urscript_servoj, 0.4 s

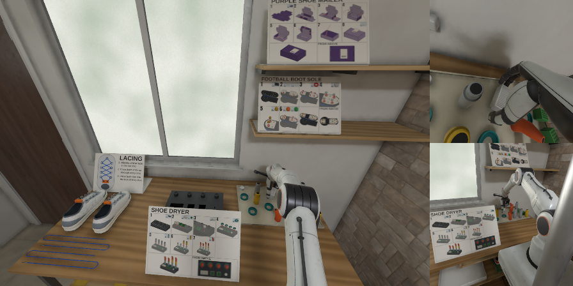R joints 10 61 59 -33 31 31, 882 -163 51, 0 1 -100, 88 -48 0, 92, tips 21 10 177, 34 123 178, 9 124 178, -14 57 94, -30 56 85. Torso joints 538. Base. Camera 35 163 853, 88 7 -46, 8 -100 0
servoj([0.1702, 1.0627, 1.0347, -0.5768, 0.5352, 0.5391])
rq_move(83)
set_thumb([0.021, 0.010, 0.177])
set_index([0.034, 0.123, 0.178])
set_middle([0.009, 0.124, 0.178])
set_ring([-0.014, 0.057, 0.094])
set_little([-0.030, 0.056, 0.085])
set_torso([0.538])
set_base([0.000, 0.000, 0.0000])

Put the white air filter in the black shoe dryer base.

servoj([0.1739, 1.0702, 1.0196, -0.5681, 0.5423, 0.5233])
rq_move(84)
set_index([0.034, 0.122, 0.178])
set_middle([0.009, 0.122, 0.178])
set_base([0.000, 0.000, 0.0002])
